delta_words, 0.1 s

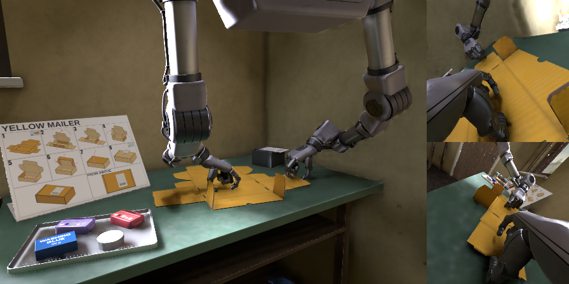R 303 326 1014, -19 98 -5, -94 -19 -28, 28, tips 15 16 110, 23 75 110, 5 44 74, -11 40 66, -27 38 59. L 29 336 936, 10 99 3, -96 10 -28, 26, tips 16 -18 108, 23 -75 109, 5 -44 74, -11 -40 66, -27 -38 59. Base. Camera 1109, 0 17 99, 100 3 0

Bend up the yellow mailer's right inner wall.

R left 6 up 14 near 2 tipnear 1 tipleft 3 close 3t501503498i500500500m500500500r500500500l500500499 L right 1 down 7 near 1 tipright 1 open 1t497501503i500501500m500500499r500500500l500500500 B500500500
